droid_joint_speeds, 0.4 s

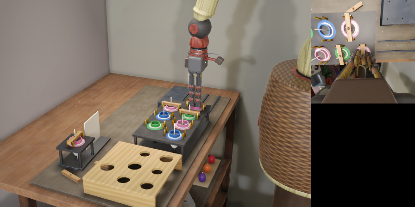R joints 13 14 49 100 1 16 -14, 451 -93 115, -1 0 -100, 1 -100 0, 24. Torso joints 419. Base. Camera 89 1158 687, 36 -84 -41, -92 -39 0

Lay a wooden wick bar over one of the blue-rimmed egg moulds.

[-0.04, -0.13, -0.14, 0.03, -0.04, 0.26, 0.19, 0.82, 0.000, 0.000, 0.000, 0.000]
